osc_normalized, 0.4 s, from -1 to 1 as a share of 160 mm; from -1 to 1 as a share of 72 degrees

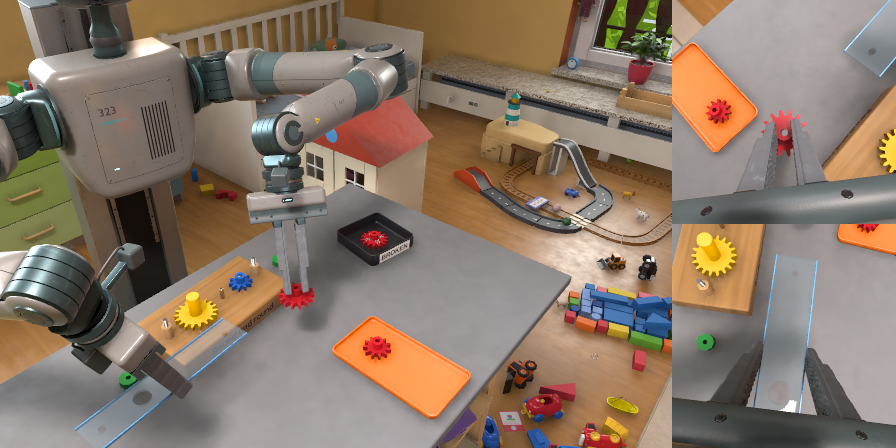R 697 -229 125, -9 38 -92, 98 22 -1, 53. L 654 31 126, 37 -19 -91, -47 -88 0, 18. Base. Camera 1262 -381 738, -64 53 -55, 64 77 -1

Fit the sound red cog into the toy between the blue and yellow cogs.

[0.000, 0.000, 0.000, 0.000, 0.000, 0.000, 0.24, -0.569, -0.270, 0.032, -0.002, -0.007, -0.119, 0.80, 0.000, 0.000, 0.000]
